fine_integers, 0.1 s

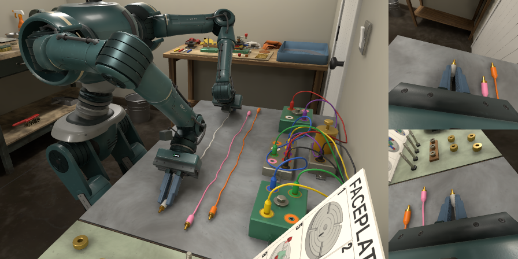R 383 -294 15, 0 -79 -62, -100 0 0, 11. L 379 345 15, -1 80 -60, 100 1 0, 12. Base. Camera 657 -809 484, -33 84 -44, 93 36 0
38295,-29421,1528,16785,-16841,8147,1058,37928,34542,1519,-16533,-16737,-8259,1200,0,0,0

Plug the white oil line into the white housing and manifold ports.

38359,-29373,1690,16749,-17017,7993,0,38227,34613,1590,-16579,-16999,-8080,0,-5,1,1
